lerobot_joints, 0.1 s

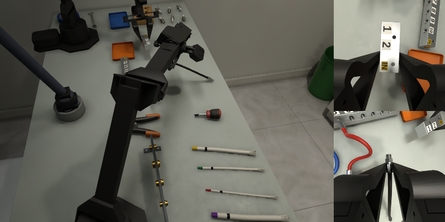R joints 51 45 51 27 68 70, 374 63 97, -15 50 -85, 47 80 38, 10. L joints 21 1 124 37 50 86, 351 256 77, 0 -49 -87, -100 4 -2, 30. Camera 151 -651 672, 20 62 -76, 95 -32 0
{"right_j1.pos": 51.5, "right_j2.pos": 44.6, "right_j3.pos": 50.8, "right_j4.pos": 27.4, "right_j5.pos": 67.8, "right_j6.pos": 70.5, "right_grip.pos": 15, "left_j1.pos": 21.3, "left_j2.pos": 1.3, "left_j3.pos": 123.6, "left_j4.pos": 36.7, "left_j5.pos": 50.0, "left_j6.pos": 86.1, "left_grip.pos": 45}

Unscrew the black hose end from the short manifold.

{"right_j1.pos": 52.9, "right_j2.pos": 49.8, "right_j3.pos": 45.2, "right_j4.pos": 23.1, "right_j5.pos": 69.3, "right_j6.pos": 75.9, "right_grip.pos": 10, "left_j1.pos": 19.3, "left_j2.pos": 4.6, "left_j3.pos": 124.9, "left_j4.pos": 38.4, "left_j5.pos": 47.4, "left_j6.pos": 81.0, "left_grip.pos": 39}
